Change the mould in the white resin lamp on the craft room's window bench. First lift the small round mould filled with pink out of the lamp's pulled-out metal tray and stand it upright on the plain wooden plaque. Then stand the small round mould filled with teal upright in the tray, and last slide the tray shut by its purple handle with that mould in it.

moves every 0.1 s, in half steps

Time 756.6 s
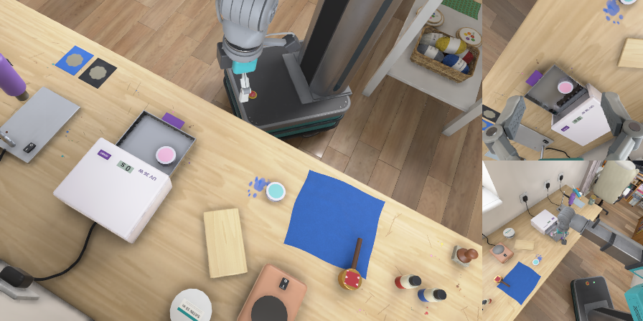C566 R514634353500600500528500404070e524585376

hold
R497500495494504499500
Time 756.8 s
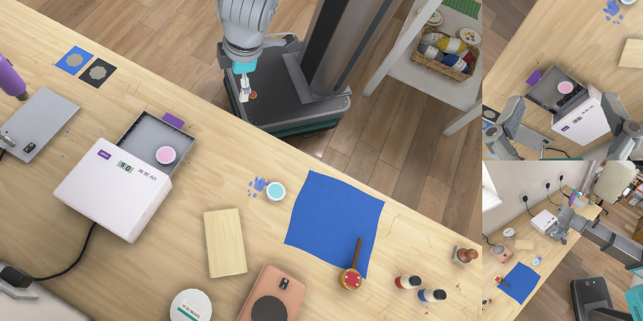C566 R514634353500600500528500404070e524585376

R492498486487512494500
R483496477475524487500
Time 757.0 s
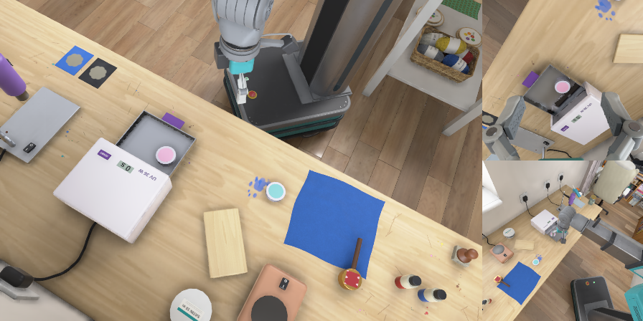C566 R513634351503600493522493403070e522585377

R474490467467536481500
R468484464462542474500
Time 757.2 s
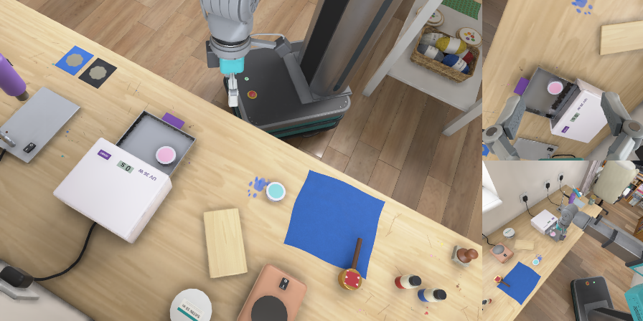C566 R510632348509597480507479402070e518585379

R463478464460544471500
R459470469463544467500
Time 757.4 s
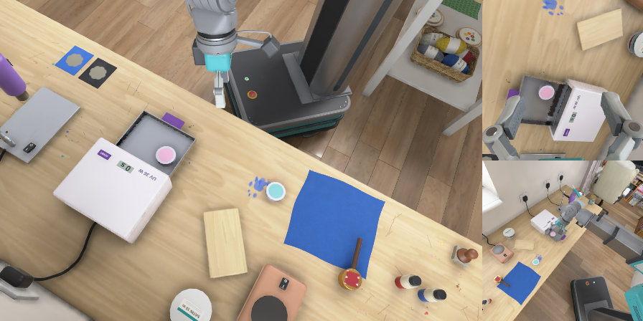C566 R506630344515592464488466407070e512585382

R457464473465544463500
R453460478469544458500
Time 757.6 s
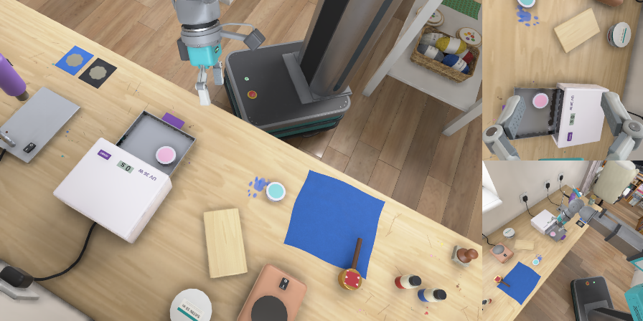C566 R501626341521584450467458415070e505585386

R450456484472542456500
R444454490474540455500
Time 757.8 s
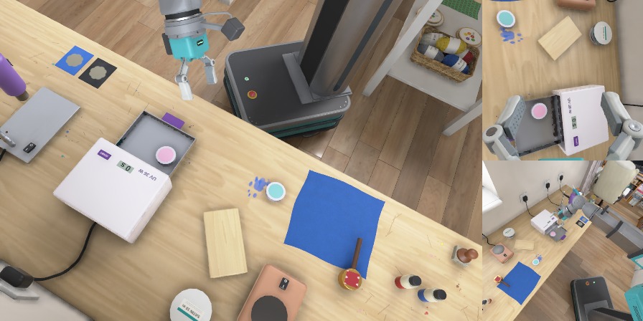C566 R496621339526575439448458426070e499585389

R441452497476538451500
R438452503482536448500
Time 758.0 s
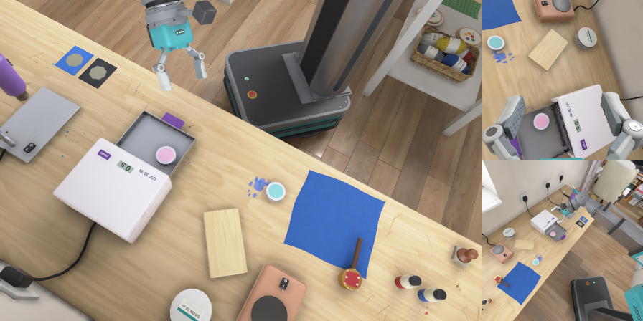C566 R489616339529564429431464438070e492585393

R434452508485534446500
R435454513488532446500
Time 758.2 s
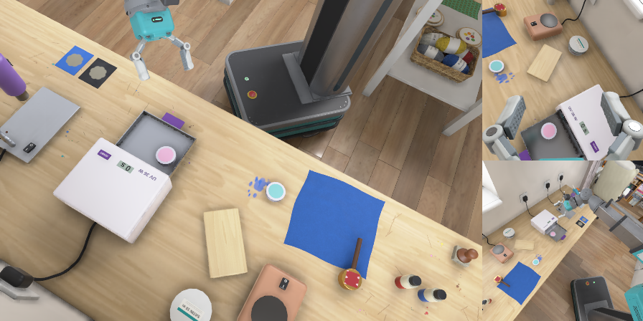C566 R482612340532554423417476449070e484585396

R437460516492526449500
R448468516495520458500
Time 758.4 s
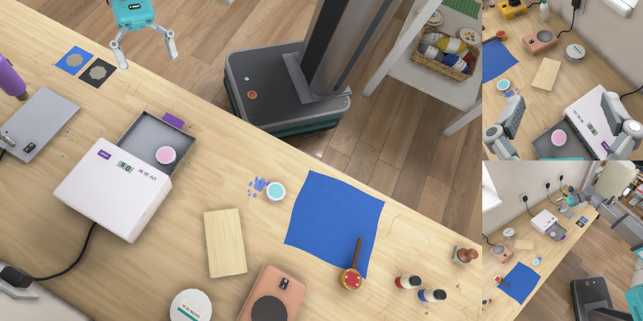C566 R475608342534546418410491457070e477585400

R462480512496514472500
R481488507499508484500
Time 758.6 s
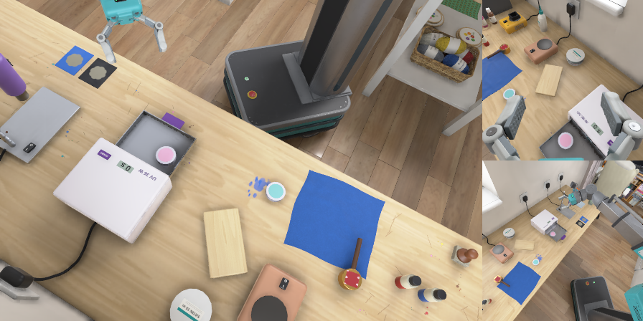C566 R472606343534543416408499462070e473585402

hold
hold
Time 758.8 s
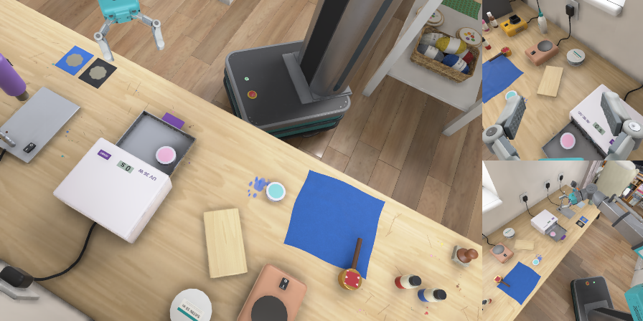C566 R472606343535542416408500462070e472585402

hold
R500502500
R500506500e500508500
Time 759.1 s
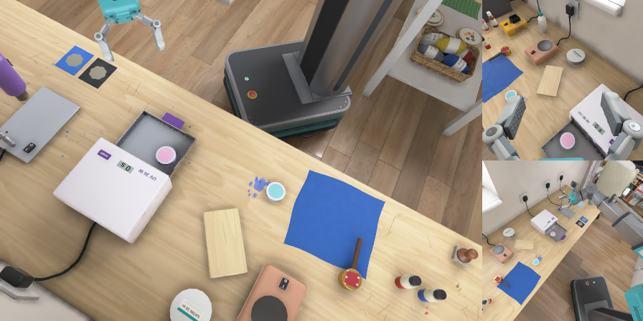C566 R472606343534543416408500462070e472585402

R500514500e500516500
R500524500e500526500
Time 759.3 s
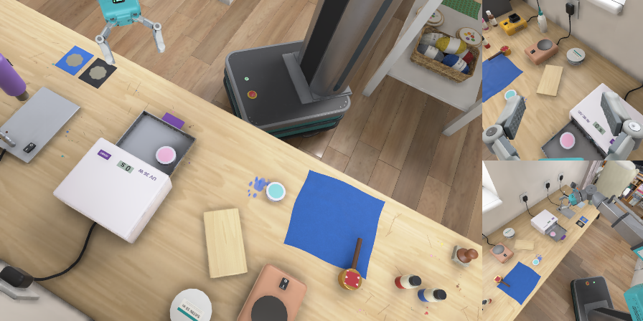C566 R472608343535543416408500462070e472586402

R500530500e500532500
R500536500e500536500
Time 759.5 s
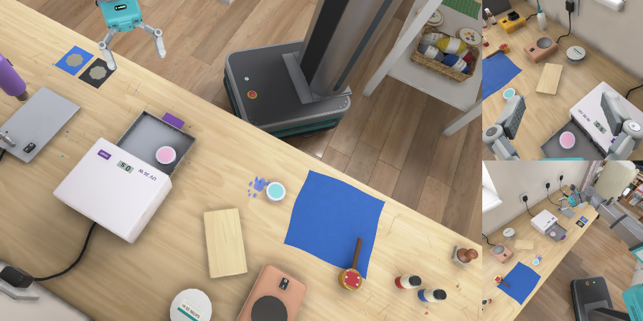C566 R472611343534543416408500462070e472590402

R500544500e500540500
R500550500e500544500
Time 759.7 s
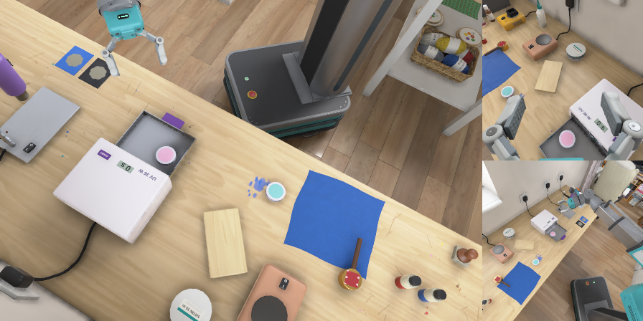C566 R472616343534543416408500462070e472594402

R500556500e501544497
R500554500e502544499
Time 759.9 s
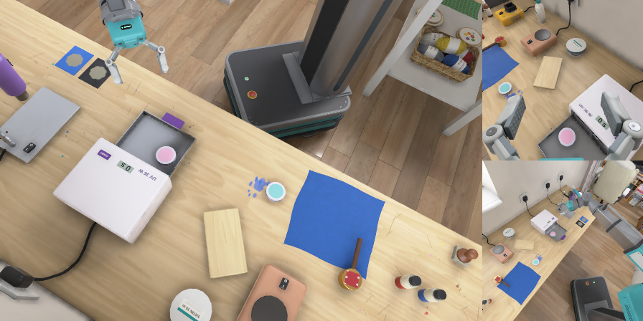C566 R472622343534544417408500462070e472599402

R500552500e500544500
R500552500e500544500
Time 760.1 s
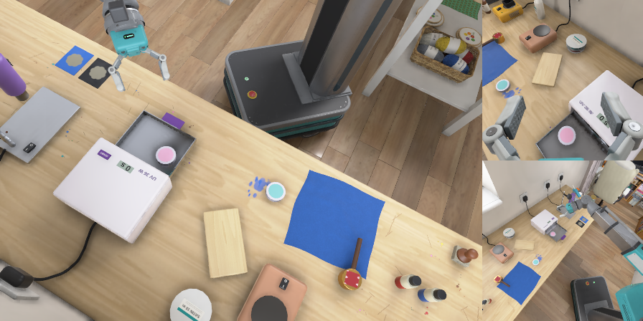C566 R472627343534544417408500462070e472604402

R501550502e500544500
R501548502e500544500
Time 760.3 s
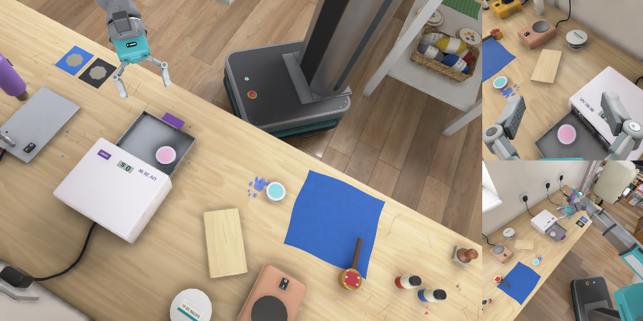C566 R472632343534544417408500462070e472609402

R500552500e500544500
R500552500e499544498
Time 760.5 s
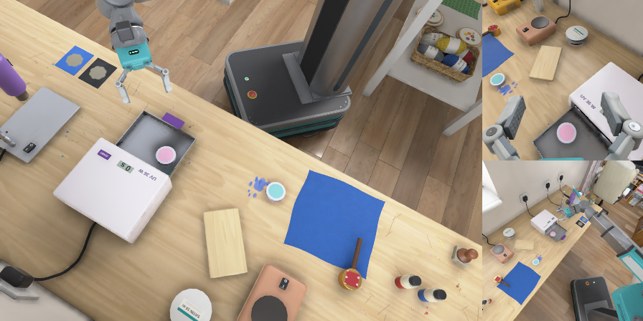C566 R472637343534544417408500462070e472614402

R500552500e500544500
R500552500e500544500
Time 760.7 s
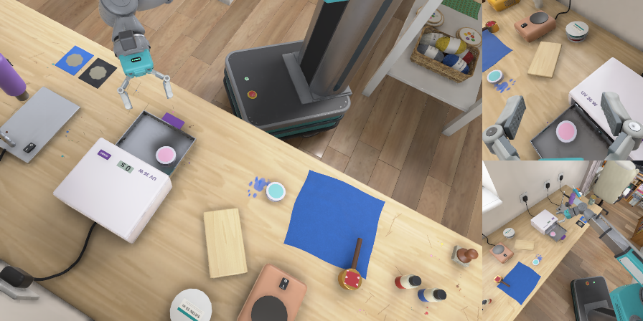C566 R472642343534544417408500462070e472619402

R500548500e500544500
R500548500e500544500
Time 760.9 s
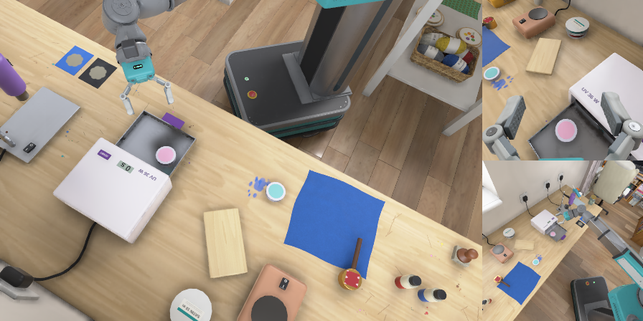C566 R472647343534544417408500462070e472624402

R498550501e500544500
R500552500e500544500
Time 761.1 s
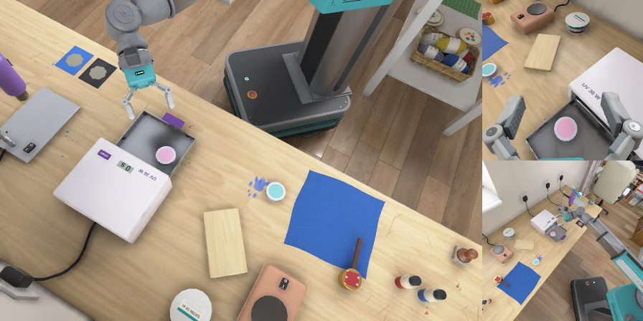C566 R472652343534544417408500462070e472629402

R500550500e500544500
R500550500e500544500
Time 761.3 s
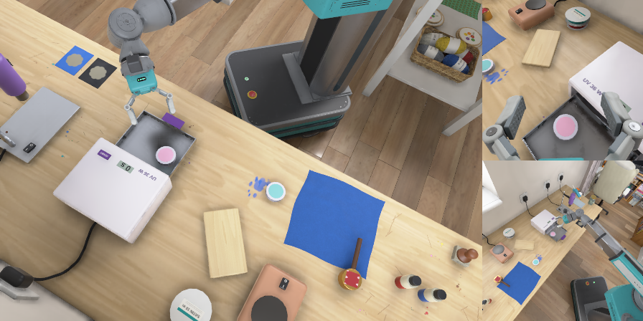C566 R472657343534544417408500462070e472634402

R500550500e500544500
R500550500e500544500
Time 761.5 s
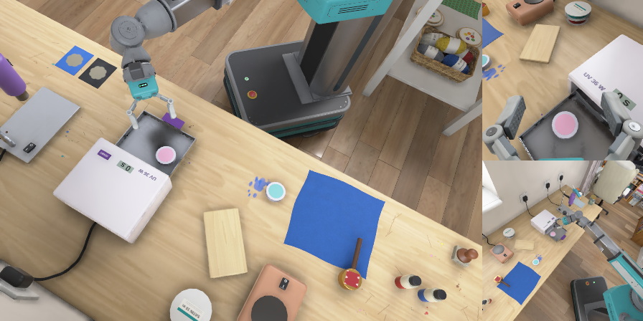C566 R472662343534544417408500462070e472639402

R500550500e500544500
R500552500e500544500
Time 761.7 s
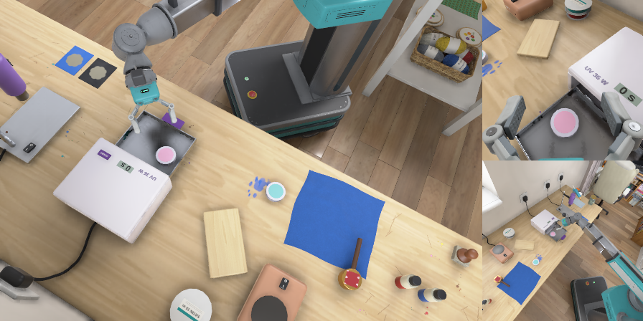C566 R472667343534544417408500462070e472644402

R500550500e500544500
R501550502e500544500
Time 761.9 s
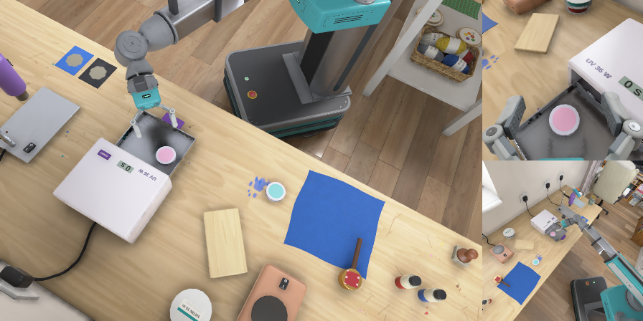C566 R472672343534544417408500462070e472649402

R501550502e500544500
R500550500e500544500
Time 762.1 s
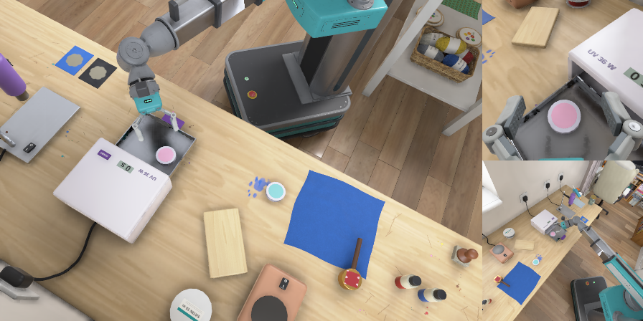C566 R472677343534544417408500462070e472654402

R500548500e499544498
R500550500e500544500
